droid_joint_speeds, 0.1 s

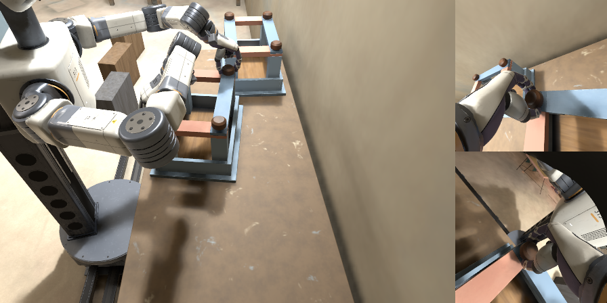R joints 104 41 -91 113 137 -108 -109, 346 -166 221, 0 -1 -100, -99 -14 0, 41, tips 14 18 125, 25 74 126, 6 74 126, -10 40 67, -22 39 60. L joints 86 21 -70 94 50 -100 72, 612 49 222, 0 0 -100, -99 -17 0, 40, tips 15 -18 125, 24 -74 126, 6 -73 126, -10 -40 66, -22 -39 59. Torso joints 550. Camera 380 -898 821, 16 67 -73, 97 -24 -1

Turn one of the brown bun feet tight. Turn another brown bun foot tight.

[0.17, 0.43, -0.21, 0.03, 0.24, 0.70, 0.95, 0.74, 0.006, 0.047, -0.009, 0.003, -0.014, -0.008, 0.000, -0.022, -0.007, 0.000, 0.000, -0.021, 0.000, 0.000, -0.020, -0.04, 0.42, 0.04, 0.15, 0.54, 0.98, -1.45, 0.74, -0.007, -0.048, -0.008, -0.001, 0.020, 0.002, 0.000, 0.023, -0.008, 0.000, 0.000, -0.010, 0.007, 0.003, -0.027, -0.004]
